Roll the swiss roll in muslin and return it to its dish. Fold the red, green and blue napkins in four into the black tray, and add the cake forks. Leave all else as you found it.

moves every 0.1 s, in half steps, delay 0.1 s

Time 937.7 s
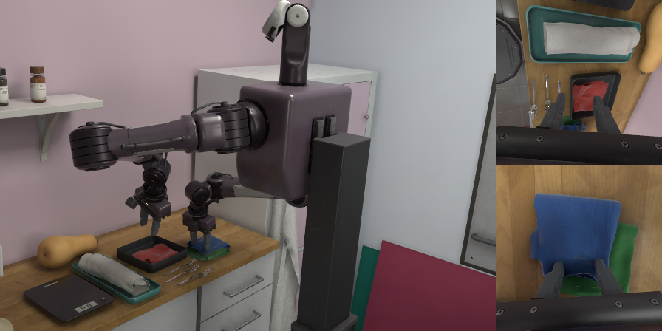C516 R466708687507598521583506444046e547642665 L432667625485592535426465558039e418581532

R494498487
R494498487500500500504
R495500489
R496500491
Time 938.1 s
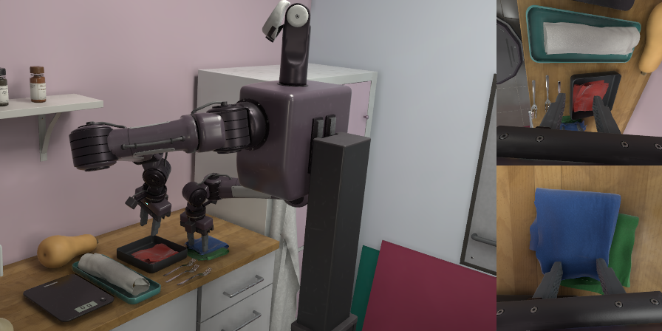C516 R465708685508597521583506444050e546642664 L432667625485592535426465558039e418581532

R496496491
R496490491
R499486491
R501484492498500501505
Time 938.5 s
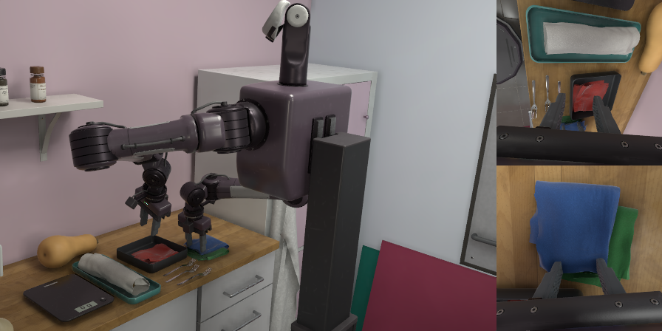C516 R463706683507598521583506444050e545642663 L432667625485592535426465558039e418581532

R507480495500500503500
R509474499502500506508
R513468501502500510500
R517466500502500513505
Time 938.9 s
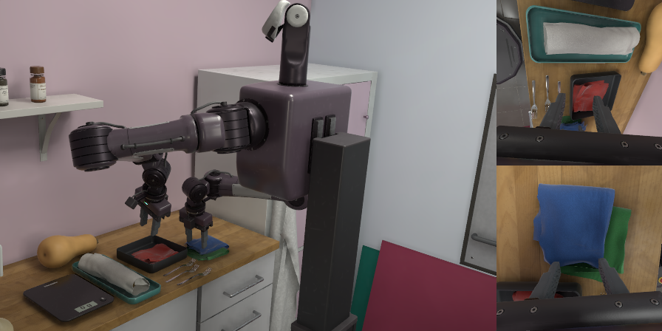C516 R464702682504598521583509444058e546643661 L431667625485592535426465558039e418581532

R520470501502500513500
R522478499501500512500
R523486501497500510500
R527492503496502508503
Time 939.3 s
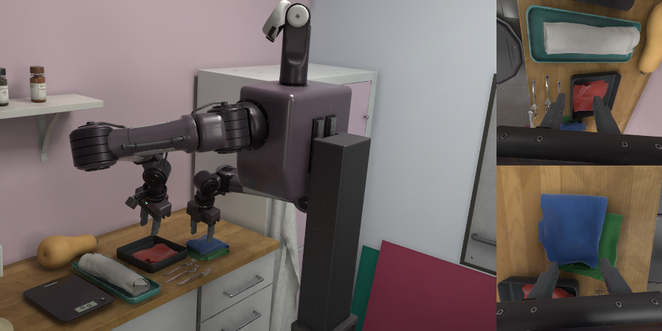C516 R468696682495597522581517445060e555645659 L432667625485592535426465558039e418581532

R532496504496502508500
R539498507494502509500
R540496508494502509500
R540496508493502507503
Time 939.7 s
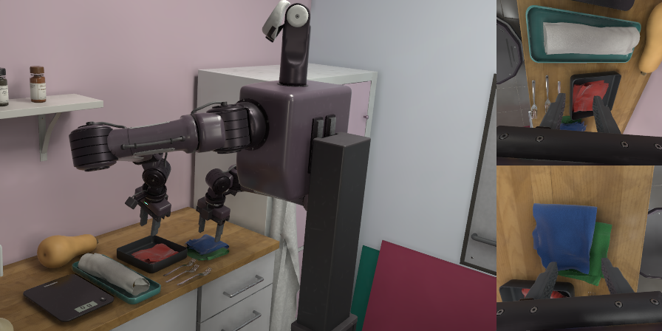C516 R475695683489598518579520442063e563646655 L432667625485592535426465558039e418581532

R536498506495502506500
R531498505496502505500
R523498506498502504500
R517500503497502502500
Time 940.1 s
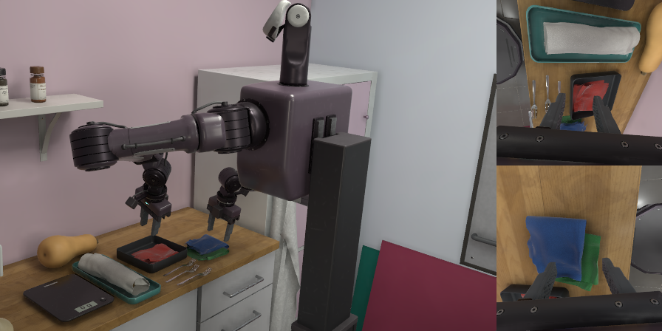C516 R482695685484598514578521440066e569646649 L432667625485592535426465558039e418581532

hold
hold
hold
R502502499500502500500
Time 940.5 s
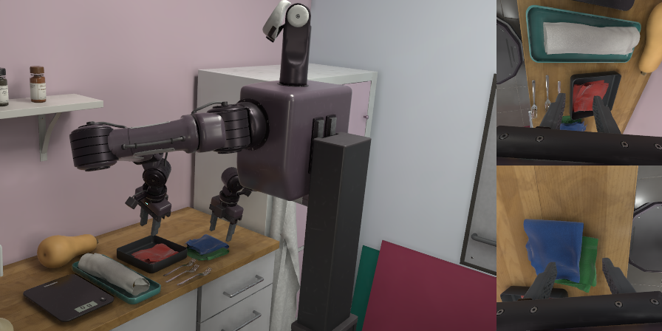C516 R483695685484598513577521440066e570646647 L432667625485592535426465558039e418581532

R500506497497502500500
R498512497496504498500
R497518495495506496500
R495524493494508495500
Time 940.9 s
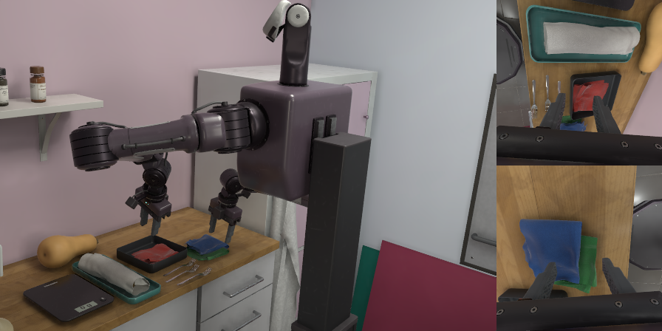C516 R483697685485598512576519437066e569647647 L432667625485592535426465558039e418581532

R494524495493508493500
R497524495494508495500
R497524495495506496500
R498522497497504495500
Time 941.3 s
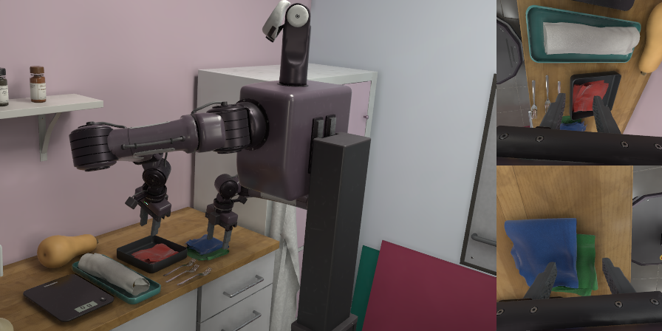C516 R481703683490599507573512432066e565647648 L431667625485592535426465558039e418581532

R500520497498504497500
R502516499
R503514500
R502512499
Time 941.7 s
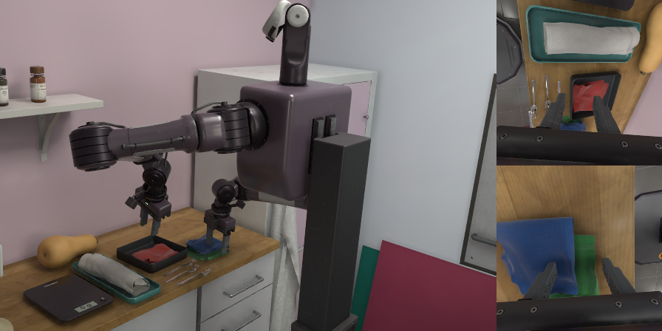C516 R481707683493600506571509430066e564647650 L432667625485592535426465558039e418581532

R503512500
R503510500
R502508499
R502506499
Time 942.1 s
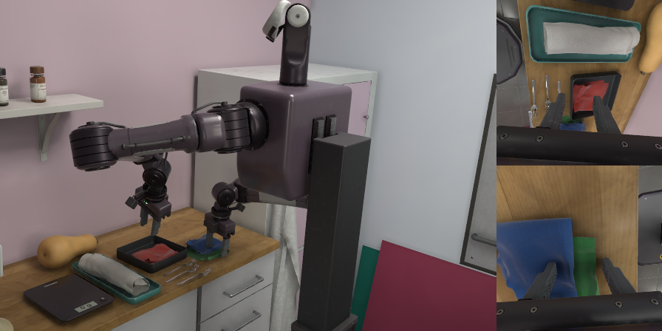C516 R481710683493600506571509430066e565646653 L432667625485592535426465558039e418581532

R503506500
R503504500
R502504499
hold
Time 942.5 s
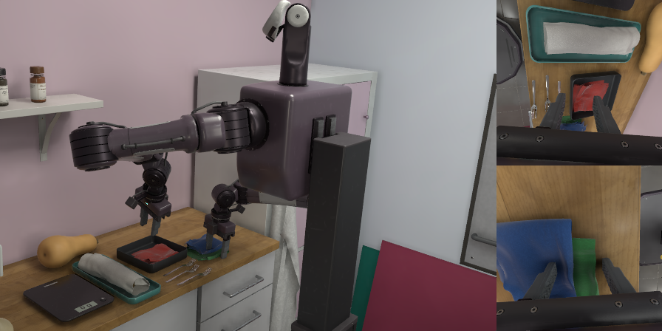C516 R481711683493600506571510431066e566646654 L432667625485592535426465558039e418581532

hold
R502504499
hold
hold
R502504499498500501497
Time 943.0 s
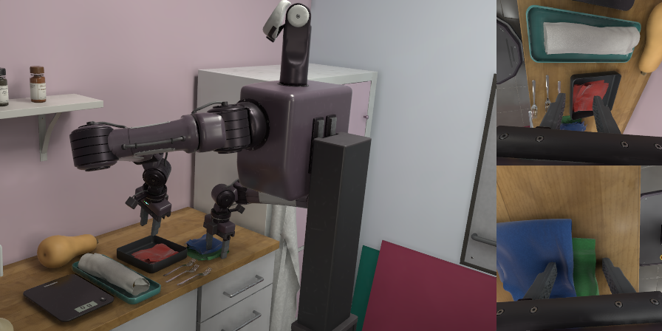C516 R481711683493600506571509431066e565646654 L432667625485592535426465558039e418581532

hold
R502502499501500502500
hold
R500502503501500502497
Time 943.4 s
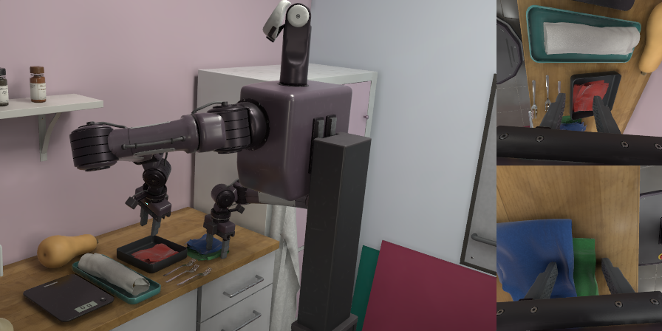C516 R481711683494600505572508431064e565646654 L432667624485592535426465558039e418581532

R498502504500500503500
R495502506501500504497
R495502506502500503500
R494502509502500503497
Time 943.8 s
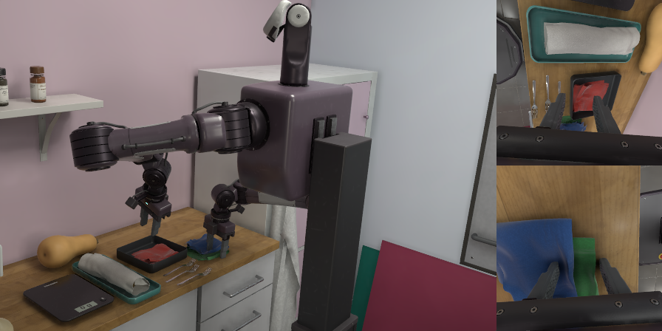C516 R481711683493600505572508431059e565646654 L432667624485592535426465558039e418581532

R494502509
R494502509502500503497
R494504509
R495504511502500503497
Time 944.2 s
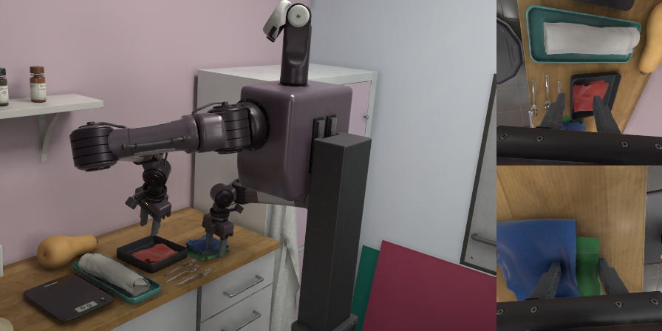C516 R479711684493600506572509431055e564646655 L432667624485592535426465558039e418581532

R495504511
R494504512502500503497
R494504512
R495504511502500503497
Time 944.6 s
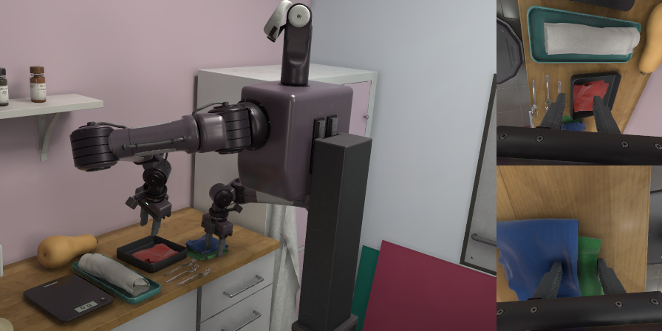C516 R478711685493600506572509431051e562646656 L432667624485592536426465558039e418581532

hold
R499504508502500503497
hold
R499504506502500503497
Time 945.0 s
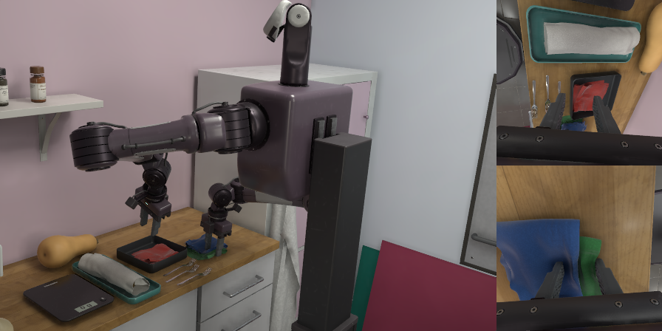C516 R478711685493600506571509431046e562646656 L432667624485592535426465558039e418581532

hold
R499504506502500503497
hold
R501504504501500502497
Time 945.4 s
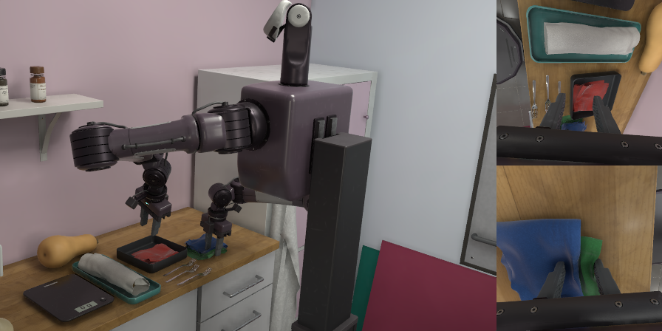C516 R477711686492600506571510431042e562646656 L432667624485592535426465558039e418581532

hold
R502502503502500503497
hold
R504504502501498502497
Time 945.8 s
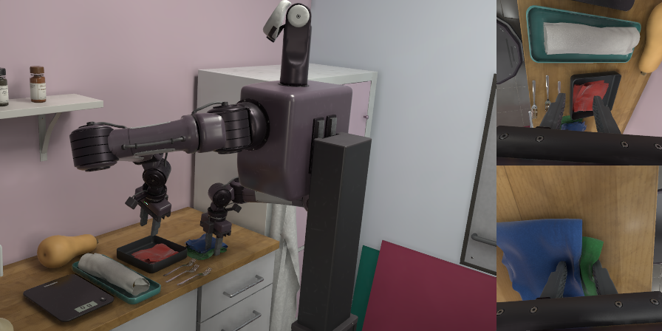C516 R477711686492599506571510430037e563646657 L432667624485592535426465558039e418581532

hold
R504502502501500502497
hold
hold
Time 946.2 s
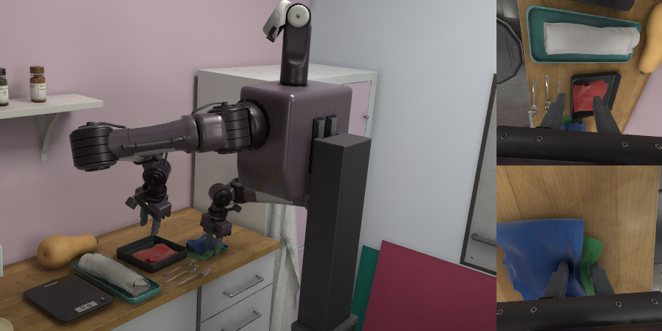C516 R477711686491599507571511431032e563646657 L432667624485592535426465558039e418581532

hold
R503504500500500500496
hold
R503502500
